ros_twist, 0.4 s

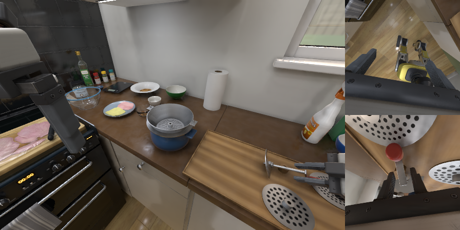R 344 -432 964, 59 32 -74, -77 51 -38, 34. L 249 177 1232, 0 0 -100, 0 -100 0, 110. Base. Camera 128 -4 1353, 82 -4 -57, -4 -100 0

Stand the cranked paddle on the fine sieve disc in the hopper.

right_twist: {linear: {x: 0.001, y: 0.001, z: -0.003}, angular: {x: 0.00, y: 0.00, z: 0.00}}
right_gripper: {position: 0.000}
left_twist: {linear: {x: 0.000, y: 0.000, z: 0.000}, angular: {x: 0.00, y: 0.00, z: 0.00}}
left_gripper: {position: 0.110}
cmd_vel: {linear: {x: 0.000, y: 0.000}, angular: {z: 0.000}}
